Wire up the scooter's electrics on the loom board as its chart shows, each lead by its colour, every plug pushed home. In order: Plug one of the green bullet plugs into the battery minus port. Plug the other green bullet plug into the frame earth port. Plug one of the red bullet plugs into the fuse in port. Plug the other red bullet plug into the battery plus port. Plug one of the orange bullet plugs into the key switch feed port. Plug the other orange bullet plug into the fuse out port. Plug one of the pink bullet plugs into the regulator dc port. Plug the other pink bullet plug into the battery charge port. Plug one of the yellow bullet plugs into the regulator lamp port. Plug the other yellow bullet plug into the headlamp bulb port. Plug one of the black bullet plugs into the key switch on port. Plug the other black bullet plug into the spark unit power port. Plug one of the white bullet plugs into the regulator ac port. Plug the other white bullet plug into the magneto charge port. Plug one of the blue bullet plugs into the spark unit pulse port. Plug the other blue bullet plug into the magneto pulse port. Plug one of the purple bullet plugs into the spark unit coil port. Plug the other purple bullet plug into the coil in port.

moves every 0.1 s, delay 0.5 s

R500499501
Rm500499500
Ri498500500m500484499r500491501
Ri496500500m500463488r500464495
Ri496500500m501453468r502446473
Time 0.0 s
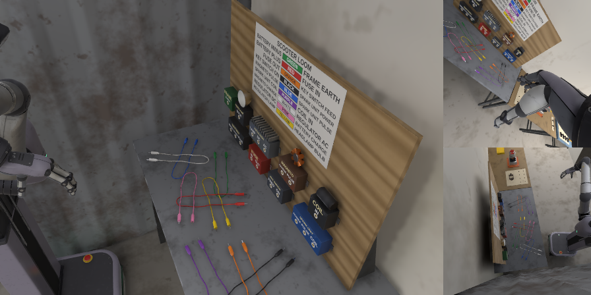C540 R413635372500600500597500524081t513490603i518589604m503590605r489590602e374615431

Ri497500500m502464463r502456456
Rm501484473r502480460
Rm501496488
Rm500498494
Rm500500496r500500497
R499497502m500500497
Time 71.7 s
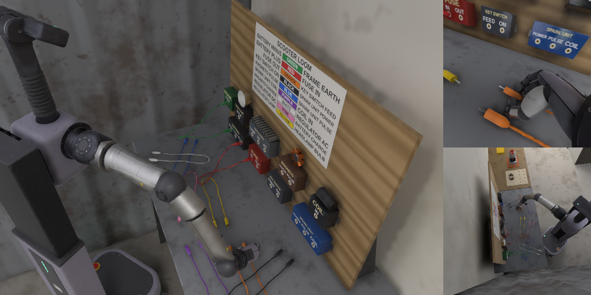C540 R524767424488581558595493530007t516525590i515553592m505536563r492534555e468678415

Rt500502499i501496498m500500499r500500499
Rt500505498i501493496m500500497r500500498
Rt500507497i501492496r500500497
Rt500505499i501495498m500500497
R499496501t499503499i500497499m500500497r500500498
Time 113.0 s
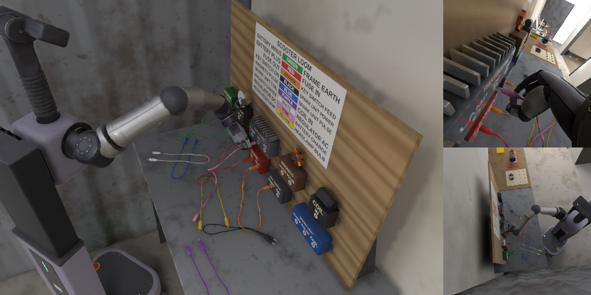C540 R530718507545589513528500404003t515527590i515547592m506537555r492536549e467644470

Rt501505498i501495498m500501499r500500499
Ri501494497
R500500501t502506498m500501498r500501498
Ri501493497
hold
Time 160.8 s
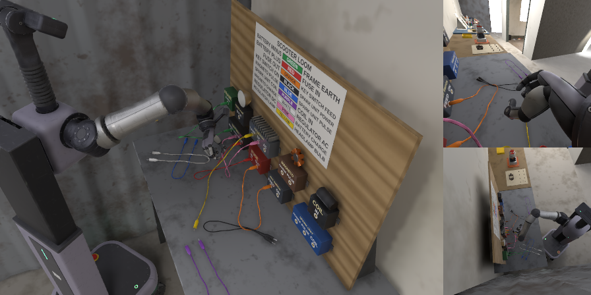C540 R500724490553574459441497419013t514522590i514557591m505537562r492534556e465648477

R479536461503542503500
R480538462504542502500
R482540462504542502500
R484540466503538501500e502531464
R487538471502532501500
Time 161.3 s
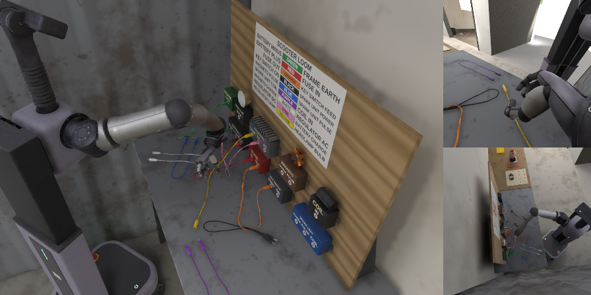C540 R491736476524577441409495458013t514522590i514557591m505537562r492534556e469657469

R491530479502523500500
R495519488501514500500
hold
hold
hold
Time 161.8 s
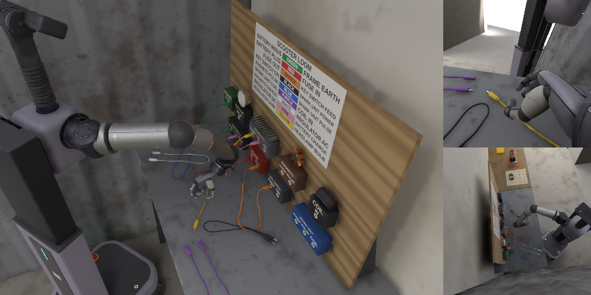C540 R483753461487580441401493512013t514522590i514557591m505537562r492534556e471668456

hold
hold
hold
hold
R498499501
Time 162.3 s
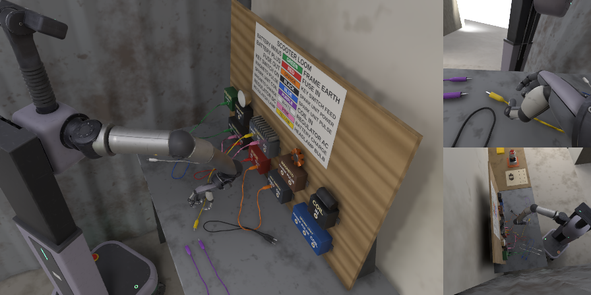C540 R482756459482581443402493521013t514522590i514557591m505537562r492534556e471672453

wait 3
R495510489
R492521478
R491528475501500500500
R492527480
R495521488
R497515494
R498509498
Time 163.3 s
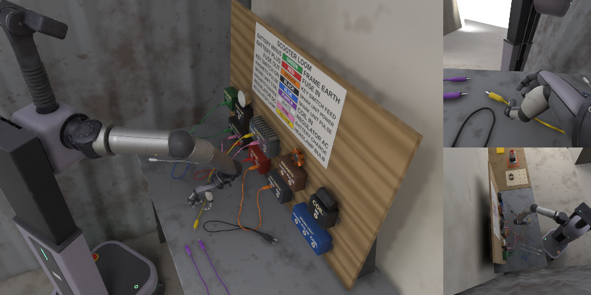C540 R481759457482581443402493521013t514522590i514557591m505537562r492534556e471672453

hold
hold
hold
Rt499501501
hold
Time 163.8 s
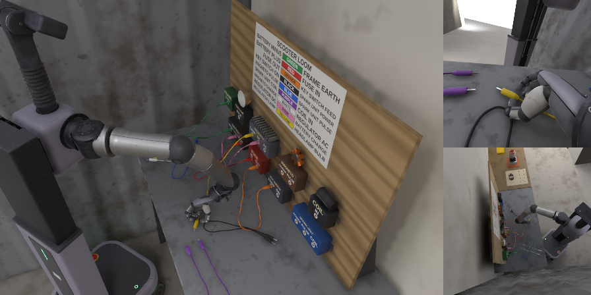C540 R480767452482581444402493521013t514522590i514557591m505537562r492534556e471676453

Rt499504501i501496500
Rt499505500i501495500
hold
Ri500495500
Ri500495500
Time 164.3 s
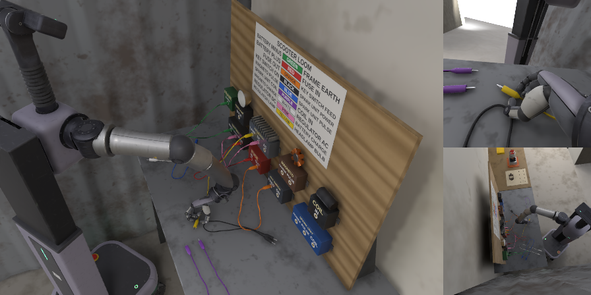C540 R480767452483581444402494520013t515522590i514557591m505537562r492534556e471677453

Ri500495500
Rt499504500i501495500
Ri501495500
Rt498501500i500499499
Rt499504499i501496498m500500499r500500499
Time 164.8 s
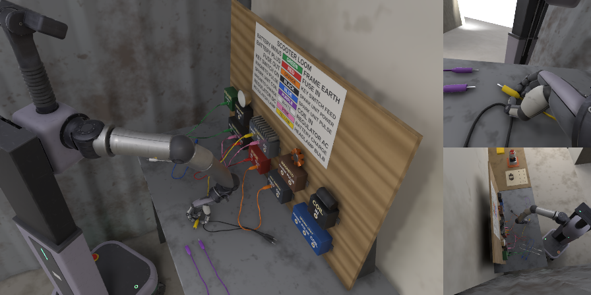C540 R480767452483581444402494520007t516525590i515551592m505537562r492534556e471677453

Rt499507497i501493496m500500497r500500497
Rt499508497
R498499500m500500497
R498492501m500500497r500500498
R498482504500499500500r500500498
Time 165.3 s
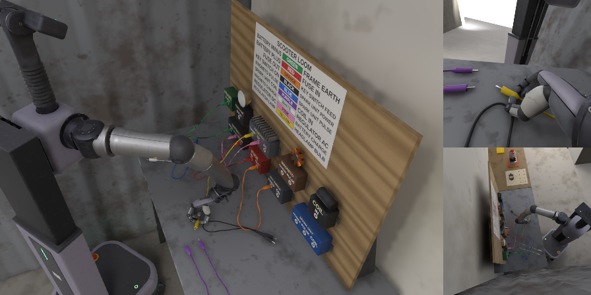C540 R480767452483581444402493521004t516525590i516547592m505537562r492534556e471677453

R499467513500491500500m500500497r500500498
R499454525500482499500t500506498i501495497r500500498
R500447537500473499500t500505499i501496498m500500498r500500498
R501447547500467499500t500506498i501495497m500500498r500501498
R502450553501463499500m500500498
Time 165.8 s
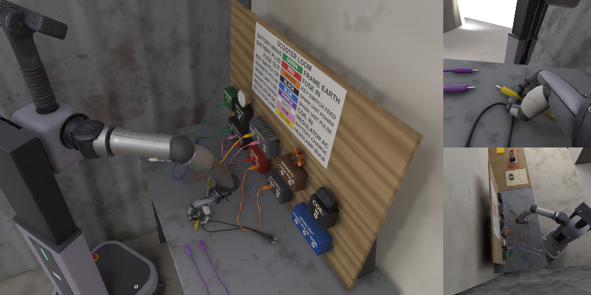C540 R480766452483581444402493521003t515526590i516545592m506537558r492534552e471676452

R503454557501462499500t501504498i501496498r500501499
R504459559501462499500t501504499m500501500r500501500
R505462560501461499500m500500501
R505466561502461499500m500500502r500500501
R506468562502461499500
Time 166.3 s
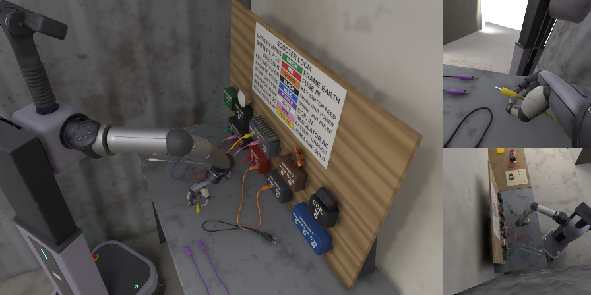C540 R480750463499582442400494493003t514526591i516546592m506537555r492534549e470664455

R508470563502461500500
R509472563502461500500
R511474563502461500500
R513475562502461500500
R515477562501461500500
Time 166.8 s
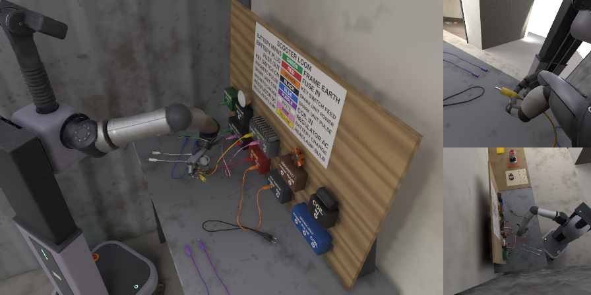C540 R484735486529583451417496444003t515526591i516546592m506537555r492535549e468654472

R518479562501461500500
R521482562501461500500i500496498
R525484561502461501500t500505498
R530487559502462501500t501506497i501495497m500500499r500500499
R535490556502463501500t501507497i501494497m500500498r500501499
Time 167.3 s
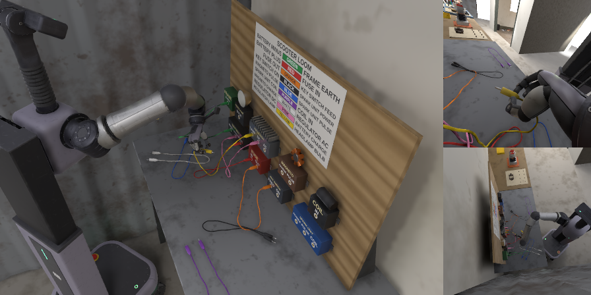C540 R489724511548584474455498411003t515526591i516546592m506537556r492535549e462648487

R538495547501469501500r500501498
R537499537501477500500t501508497i501493496
R527501523m500501499
R515500512501493499500
R506499504
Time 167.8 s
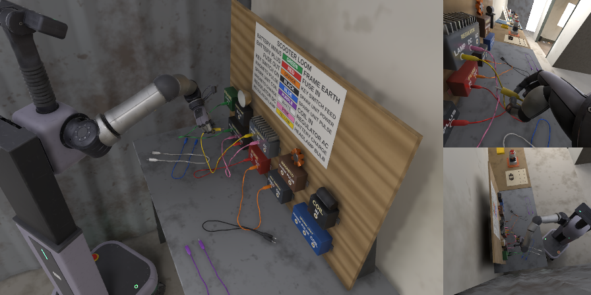C540 R499718535553585502505499400003t515526590i516546592m506537555r492535549e457648496

Rt500505498i500495497
Rt501503498i500496498
Rm500499501r500499501
Rm500499502r500499502
Rt500504499
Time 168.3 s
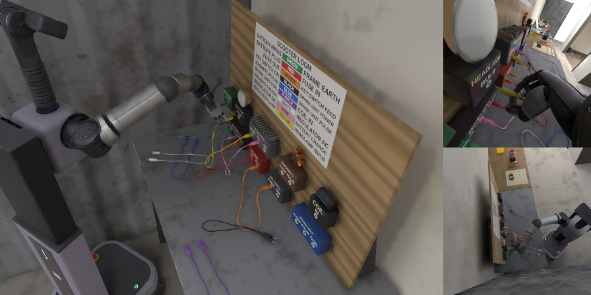C540 R510718548551585516530500404003t515527591i516546592m506538553r492536547e457651500

hold
hold
R498499499
hold
hold
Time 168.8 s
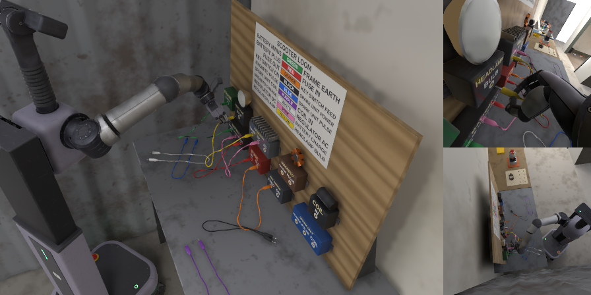C540 R510718548551584516530500405003t515526590i516546592m506537555r492535549e457651500

hold
R502499499498501504500
R505499498497501506500
R506499499497501506500
hold
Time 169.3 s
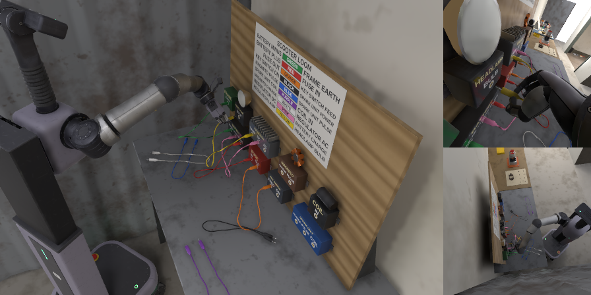C540 R510718548551584516530500405003t515526591i516546592m506537555r492535549e457651500

R503499501
R502499501500500501500
R503499501
R503499502
R504499502
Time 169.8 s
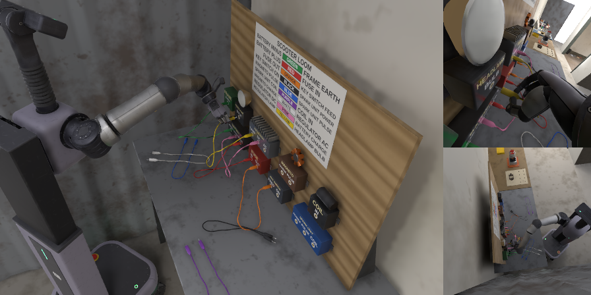C540 R512718547547587514529499404003t515526591i516546592m506537555r492535549e457653500

R503499502
hold
hold
Rt502505498m500500501
Ri501495498
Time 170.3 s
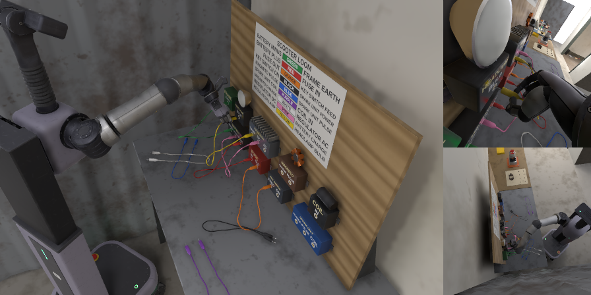C540 R513718548545588513529500404003t515526591i516546592m506537555r492535549e457654501

Rt501506497i501495497m500500499r500501499
Rt501507498i501494497
Rt501507497i501493496m500500498r500501498
R500499500m500501498
hold
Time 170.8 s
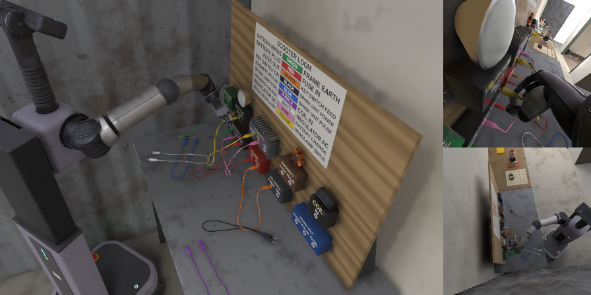C540 R514718548545588513529500404003t514526590i516546592m506537555r492535549e457655502

R500499500501500498500t502510496i502491495
R500499500503500491500t503517491i504484489m500500501r500499501
R500500500505500483500t504524485i505479482
R500500500507500476500t504524484
R500500500508500474500t505525484i506478482m500500499r500501499
